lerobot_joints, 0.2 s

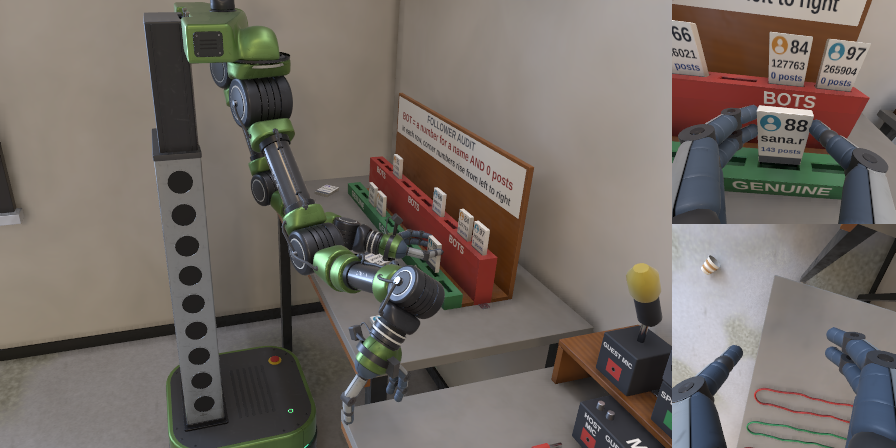R joints 74 37 71 -41 -104 -109, 170 -804 76, -2 8 -100, 94 35 1, 92, tips 0 -55 145, 12 54 147, -12 54 147. L joints -67 22 70 108 28 -11, 505 -331 119, 99 1 -15, 1 -100 0, 53, tips 0 36 145, 12 -35 147, -12 -35 147. Torso joints 566. Base. Camera -137 -1562 824, 26 86 -43, 96 -29 1
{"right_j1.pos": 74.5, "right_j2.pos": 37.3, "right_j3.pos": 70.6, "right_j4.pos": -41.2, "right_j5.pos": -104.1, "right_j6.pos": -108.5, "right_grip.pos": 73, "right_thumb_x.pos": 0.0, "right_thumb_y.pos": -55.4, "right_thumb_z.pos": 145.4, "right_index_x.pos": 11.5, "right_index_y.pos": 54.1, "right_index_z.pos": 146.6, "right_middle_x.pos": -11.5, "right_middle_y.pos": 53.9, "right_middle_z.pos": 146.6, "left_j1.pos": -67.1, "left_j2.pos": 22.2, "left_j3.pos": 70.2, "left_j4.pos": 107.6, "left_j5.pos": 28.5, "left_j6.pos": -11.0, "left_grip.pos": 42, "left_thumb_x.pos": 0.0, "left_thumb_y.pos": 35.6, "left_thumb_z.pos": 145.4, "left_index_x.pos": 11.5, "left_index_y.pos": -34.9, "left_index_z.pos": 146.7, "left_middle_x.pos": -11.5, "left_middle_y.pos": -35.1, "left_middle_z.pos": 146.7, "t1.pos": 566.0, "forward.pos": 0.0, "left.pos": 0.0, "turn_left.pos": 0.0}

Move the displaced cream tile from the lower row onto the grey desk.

{"right_j1.pos": 74.7, "right_j2.pos": 37.7, "right_j3.pos": 70.0, "right_j4.pos": -41.3, "right_j5.pos": -103.7, "right_j6.pos": -107.9, "right_grip.pos": 73, "right_thumb_x.pos": 0.0, "right_thumb_y.pos": -55.8, "right_thumb_z.pos": 145.3, "right_index_x.pos": 11.5, "right_index_y.pos": 54.2, "right_index_z.pos": 146.6, "right_middle_x.pos": -11.5, "right_middle_y.pos": 54.2, "right_middle_z.pos": 146.6, "left_j1.pos": -66.8, "left_j2.pos": 22.5, "left_j3.pos": 69.7, "left_j4.pos": 108.5, "left_j5.pos": 28.3, "left_j6.pos": -11.5, "left_grip.pos": 30, "left_thumb_x.pos": 0.0, "left_thumb_y.pos": 25.8, "left_thumb_z.pos": 143.8, "left_index_x.pos": 11.5, "left_index_y.pos": -27.7, "left_index_z.pos": 145.7, "left_middle_x.pos": -11.5, "left_middle_y.pos": -27.7, "left_middle_z.pos": 145.7, "t1.pos": 566.0, "forward.pos": 0.0, "left.pos": 0.0, "turn_left.pos": 0.0}
